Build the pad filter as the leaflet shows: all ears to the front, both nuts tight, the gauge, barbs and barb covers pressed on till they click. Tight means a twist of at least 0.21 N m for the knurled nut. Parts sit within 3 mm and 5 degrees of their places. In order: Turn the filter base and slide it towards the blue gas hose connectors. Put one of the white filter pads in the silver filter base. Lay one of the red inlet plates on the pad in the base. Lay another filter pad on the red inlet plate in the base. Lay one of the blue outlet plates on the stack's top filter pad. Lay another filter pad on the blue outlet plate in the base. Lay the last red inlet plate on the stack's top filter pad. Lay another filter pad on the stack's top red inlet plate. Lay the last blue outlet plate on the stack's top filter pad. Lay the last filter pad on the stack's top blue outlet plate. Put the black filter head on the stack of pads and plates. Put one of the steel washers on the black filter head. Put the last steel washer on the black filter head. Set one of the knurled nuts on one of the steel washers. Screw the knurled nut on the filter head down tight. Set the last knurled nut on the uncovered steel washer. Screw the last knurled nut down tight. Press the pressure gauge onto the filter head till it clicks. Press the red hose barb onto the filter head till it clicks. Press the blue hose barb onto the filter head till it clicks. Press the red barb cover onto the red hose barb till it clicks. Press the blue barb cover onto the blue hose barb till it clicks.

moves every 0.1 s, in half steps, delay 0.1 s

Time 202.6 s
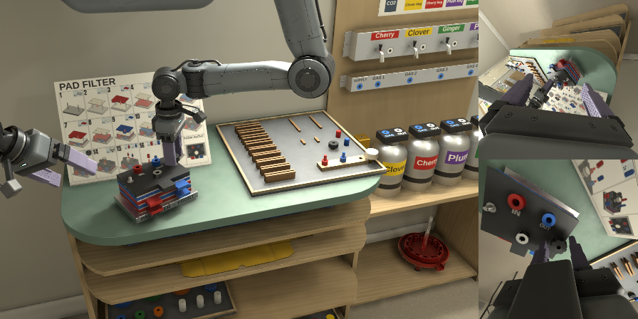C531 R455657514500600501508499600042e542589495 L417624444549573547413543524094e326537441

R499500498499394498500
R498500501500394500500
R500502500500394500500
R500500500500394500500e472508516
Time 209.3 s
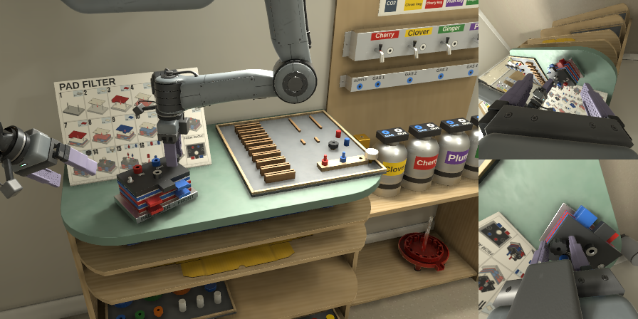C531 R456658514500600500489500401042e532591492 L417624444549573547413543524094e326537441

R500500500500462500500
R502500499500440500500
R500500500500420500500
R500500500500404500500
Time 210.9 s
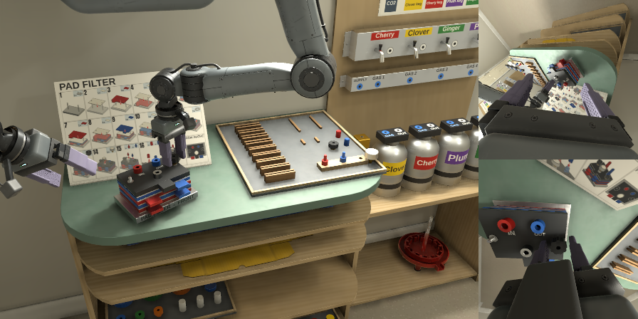C531 R455658514500600500552500586042e543589494 L417624444549573547413543524094e325537441

R499500498500394500500
R500500500500392500500
R500500500500392500500
R499500498500394500500
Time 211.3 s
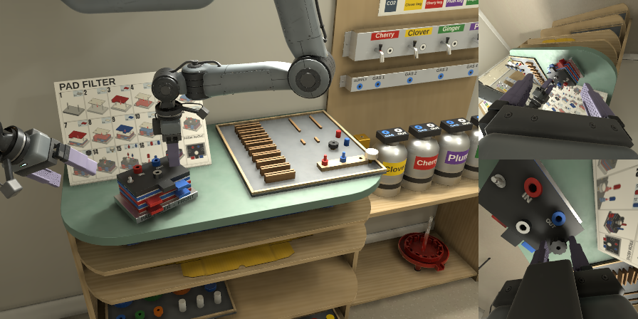C531 R456658514500600500472500596042e541589494 L417624444549573547413543524094e326537441

R500498500500394500500
R500500500500392500500
R500500500499394498500
R500500500499394498500
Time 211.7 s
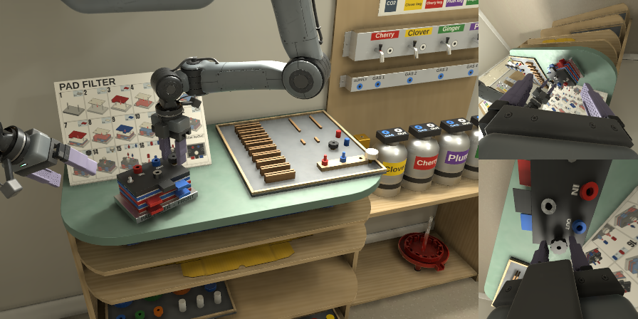C531 R455658514499600500411499545042e539590496 L417624444549573547413543524094e326537441

R499500498500392500500
R501500502500392500500
R499500503500394500500e489502505
R499500498500400500500e501498494
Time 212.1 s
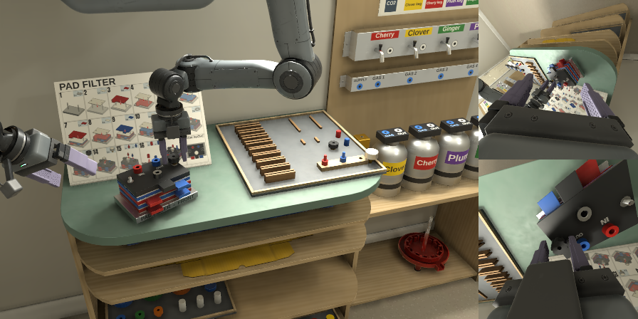C531 R456658514500600500407500464042e533591499 L417624444549573548413543524094e326537441

R502502496499406498500e501498494
R500500500500422500500e499500498
R498500501500442500500e502500499
R501500502500466500500
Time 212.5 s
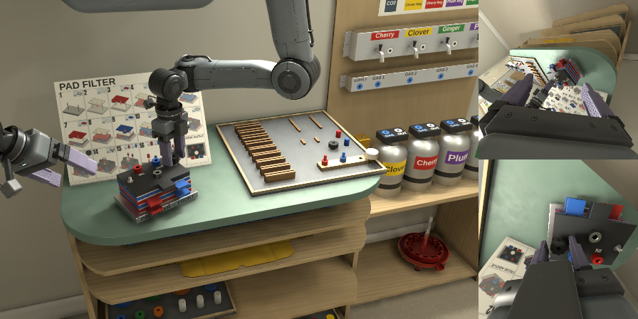C531 R455658514500600500452500413042e533591499 L417624444549573547413543524094e326537441

R502500499
hold
R500500500500502500460
R499500498500500500460
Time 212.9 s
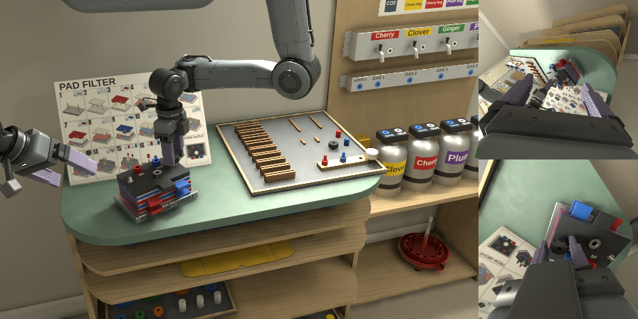C531 R456658514500600500465500406042e534591499 L417624444549573547413543524094e326537441

R500500500500500500460
hold
R500500500
R499500498500500500466
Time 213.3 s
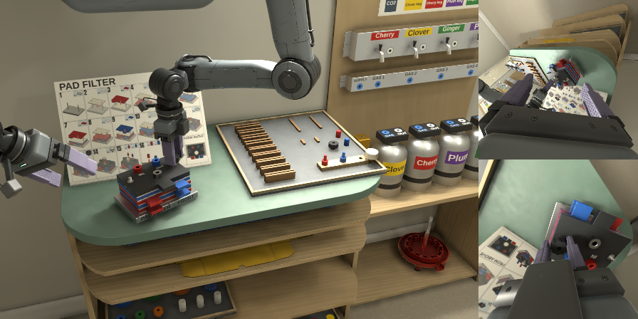C531 R455658514500600500465500406031e534591499 L417624444549573547413543524094e326537441

R501500502500502500500
R501500502500516500500
R501500502500538500500
R501500502500562500500
